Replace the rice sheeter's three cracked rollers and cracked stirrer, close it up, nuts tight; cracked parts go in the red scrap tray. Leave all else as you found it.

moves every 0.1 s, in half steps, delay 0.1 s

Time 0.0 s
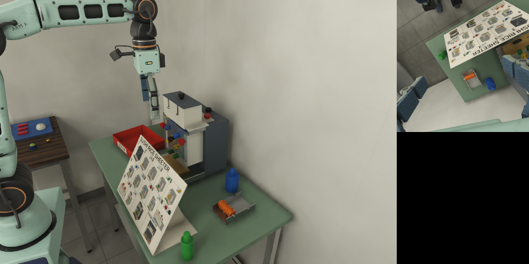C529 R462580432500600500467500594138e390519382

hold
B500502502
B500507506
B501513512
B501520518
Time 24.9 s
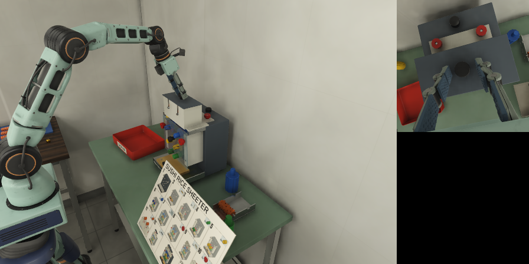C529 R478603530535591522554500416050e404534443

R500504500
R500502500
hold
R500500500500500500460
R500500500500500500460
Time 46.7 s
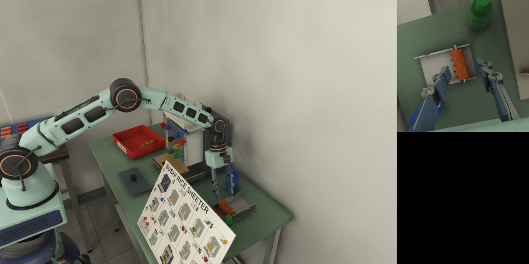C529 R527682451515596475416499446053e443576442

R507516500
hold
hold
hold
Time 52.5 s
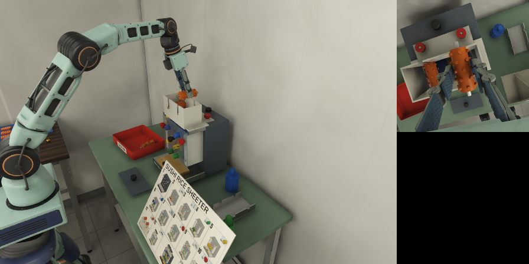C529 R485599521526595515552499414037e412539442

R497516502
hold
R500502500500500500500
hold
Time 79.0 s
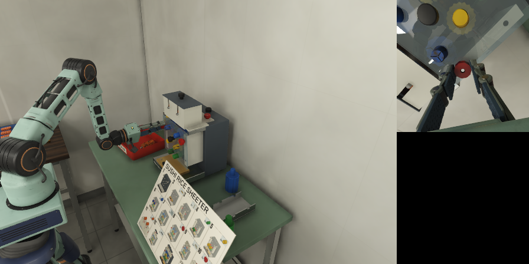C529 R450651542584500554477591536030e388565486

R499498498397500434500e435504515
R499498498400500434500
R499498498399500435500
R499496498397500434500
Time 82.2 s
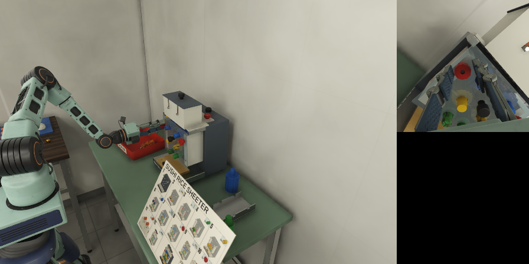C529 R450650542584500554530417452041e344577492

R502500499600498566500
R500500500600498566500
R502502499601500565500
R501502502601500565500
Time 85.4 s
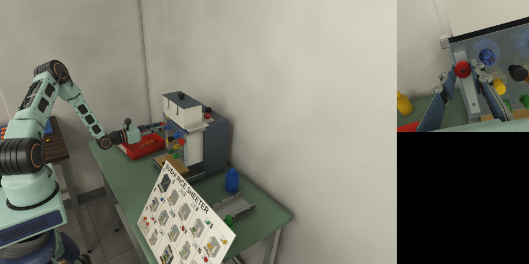C529 R450651542584500554552477418030e356571491

R498496501400498434500
R498496501400498434500e435536503
R500496503400498434500
R498496504400498434500
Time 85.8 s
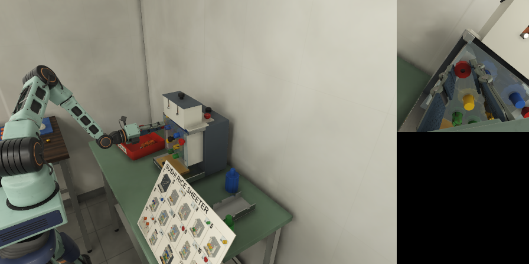C529 R450651542584500554528415456030e346576492

R498496504400498434500
R497496502401498436500
R498496504400498434500
R498496504399498433500e435564488
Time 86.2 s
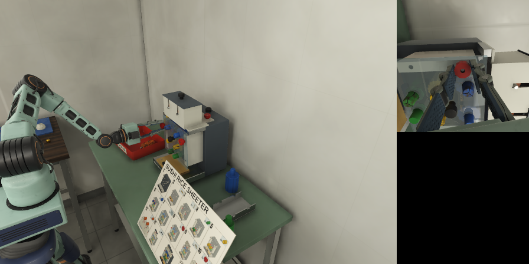C529 R450651542584500554483406528030e333585491

R498496504405498438510
R498494504441498459500
hold
R499502498496498498500
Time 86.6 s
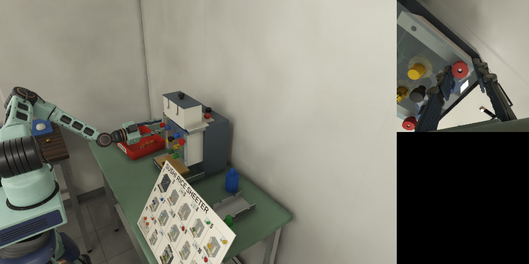C529 R449650543584499554455445570041e323597489

R499502498506498505500
R499504498542500527500
R500504500579500551500
R502502499599500564500
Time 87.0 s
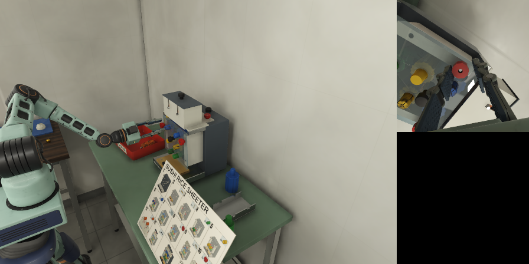C529 R449650543584499554467419549040e328591490

R503500498600500566500
R502500499600500566500e556450506
R502502499599498564500
R502502499599498564500
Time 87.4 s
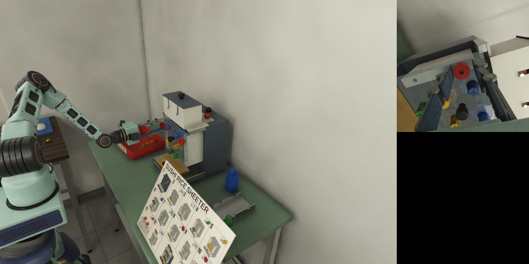C529 R450650542584500554508401487040e337582491

R502500499600500566500
R501500502601500565500
R501500502601500565500
R500502500600500566500
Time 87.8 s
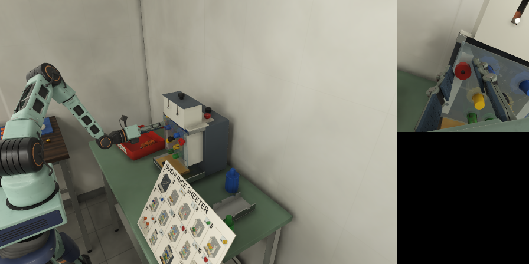C529 R450650542584499554547450427040e351574492

R502500499599498564500
R500500500599498564500e552484494
R502500499599500564500
R500502500601500565500
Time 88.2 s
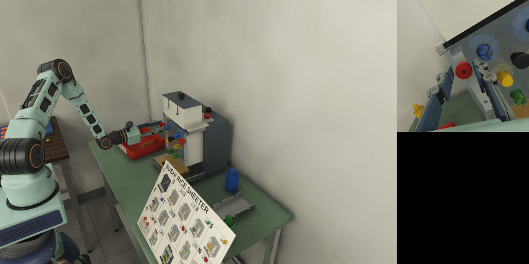C529 R450650542584500554548546425040e366568490

R500500500601500565500
R500500500600498566500
R502500499599498564500
R502502499601500565500
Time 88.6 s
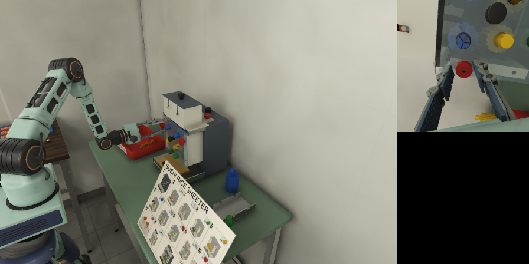C529 R450650542584500554511598483040e379565488

R501502502601500565500
R500500503600498566500
R500500500594498561500
R502500499559500536500
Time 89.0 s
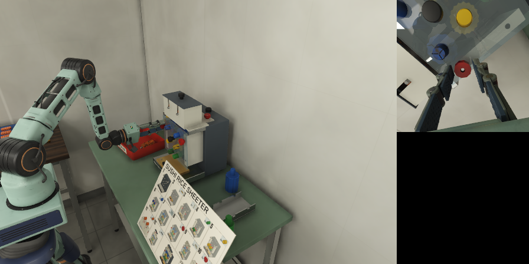C529 R450651542584500554467578553040e391565484

hold
hold
hold
R499500498500500500483
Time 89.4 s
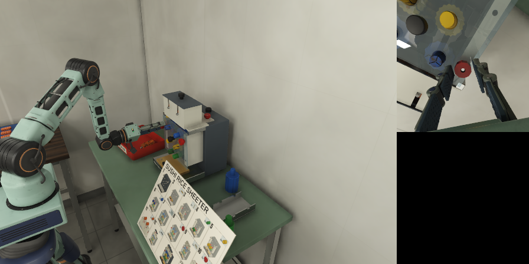C529 R450651542584499554462571560040e392566484

hold
R500500500
hold
hold
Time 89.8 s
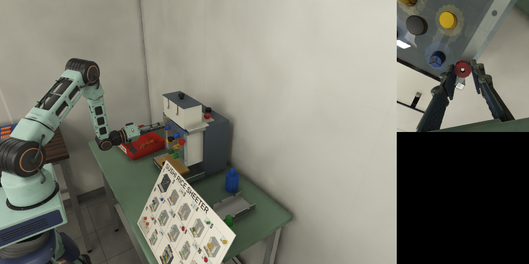C529 R450651542584499554462571560029e392566484

hold
R500500500492500496500
R500500500458500473500
R500500500422500450500
R500498500404500439500
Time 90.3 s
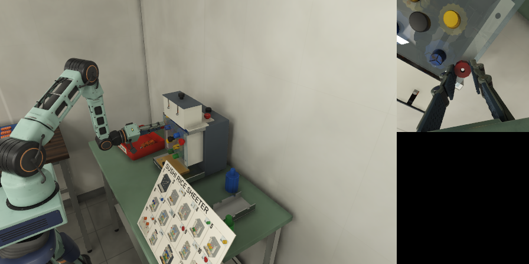C529 R450651542584499554473586543029e387565486

R502498499401500436500
R502498499401500436500e437504516
R500498500401500436500
R500496500400500434500
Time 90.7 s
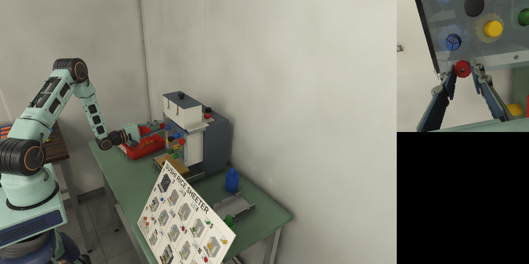C529 R450651542584500554512597481029e378566488

R500496500400500434500
R500496500400500434500
R500496500403500435500
R501494502404500436500
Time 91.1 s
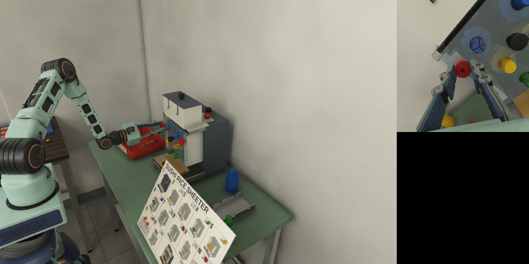C529 R450651542584501554551533421029e363569491

R501494502403498435500
R500494503402498433500
R500494503402498433500e436532504
R500494503403498435500
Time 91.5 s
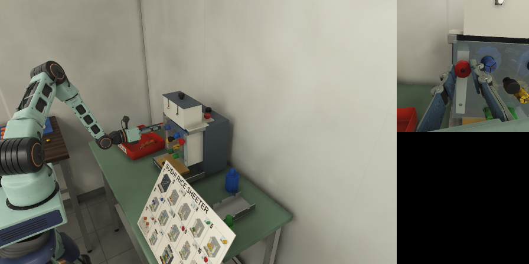C529 R450651542584501554546449428029e350574492

R500494503403498435500
R498494504403498435500
R498494504400498434500
R498494504400498434500e436548494
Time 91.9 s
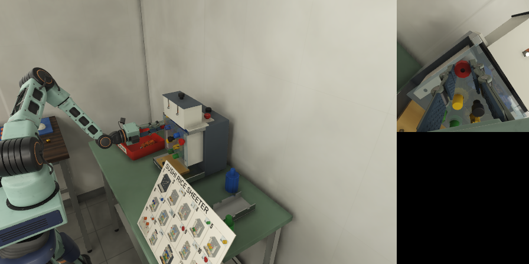C529 R450651542584500554514403478029e341579492

R498496504403498435500
R498496504403498435500
R498496504400498434500
R498496504400498434500e444574484
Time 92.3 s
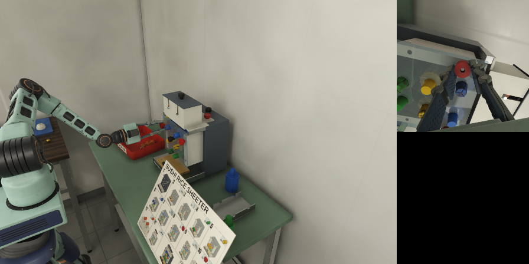C529 R450651542584500554464426556029e325594489

R498496504405498438500
R495496504430498452500
R495496504454498467500
R494496502465498476500
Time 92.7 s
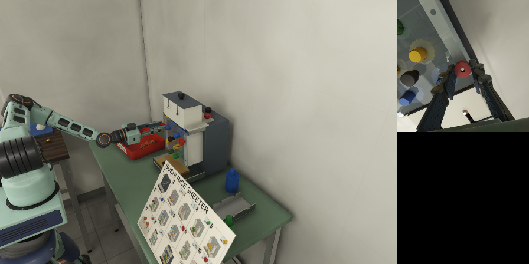C529 R449650542584500554447488584029e316606486

R493496500469498478500
R493496500482498486500
hold
hold
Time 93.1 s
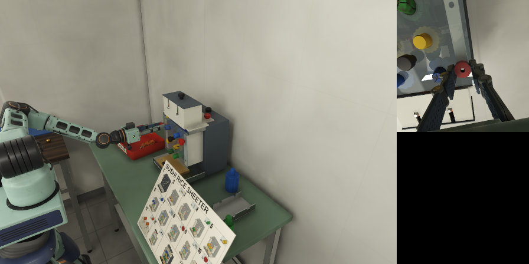C529 R449650542584500554446510584029e314610485

R492498499
R485498496
R473500490500498500500
R464504484498498504500
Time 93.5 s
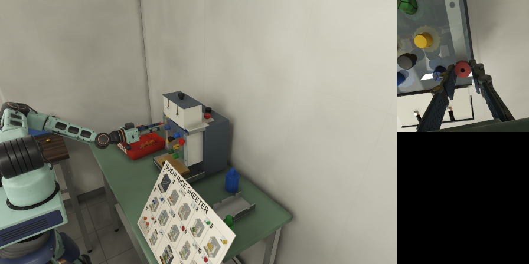C529 R448650541584500554446511584029e313610484

R459512488495500511500
R466528490491504519500
R473534497489504525500
R475540503485504531500
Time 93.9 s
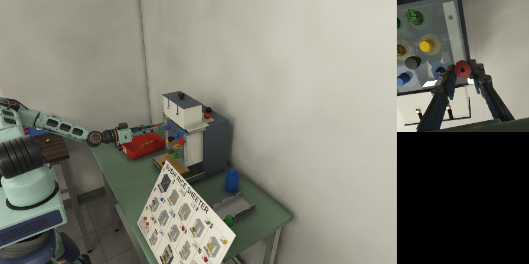C529 R440653539584510553446509584029e308603480

R475542503485504533500
R474542504485502533500
R475542503485502533500
R477542502485502533500
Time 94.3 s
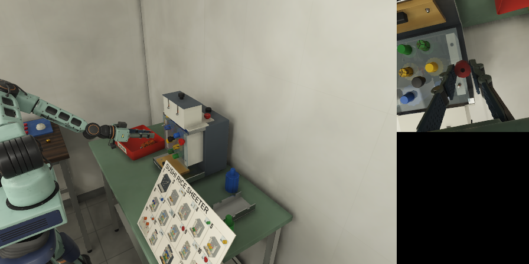C529 R434664540579539548446505584028e315582480

R477540502485502533500
R476540500486502535500
R478540501486504535500
R478538501486504535500
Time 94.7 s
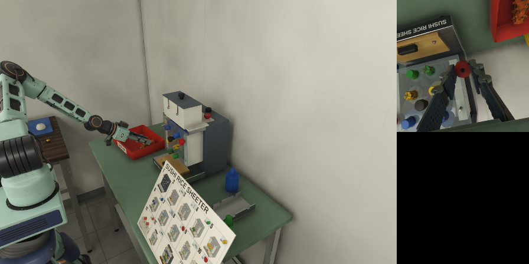C529 R429672540567562541447501585028e328567481

R477536502486504535500
R477534502486504532500
R478532501486504532500
R477532499485504533500
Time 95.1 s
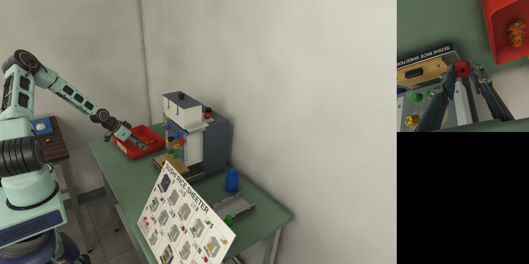C529 R424680540551580531451498587028e343558482

R478528496485504533500
R478528496485506533500
R476526495485506533500
R477528492482506533500
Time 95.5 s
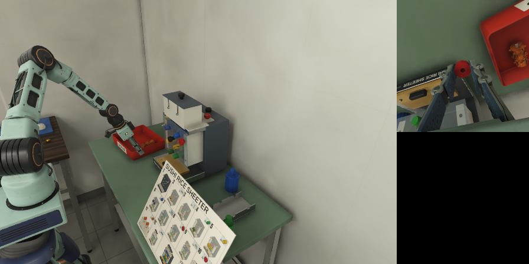C529 R420686540534592521455496589028e354556482

R477526492484504532500
R477526492482504530500
R479530491484504529500
R480538490486504525500
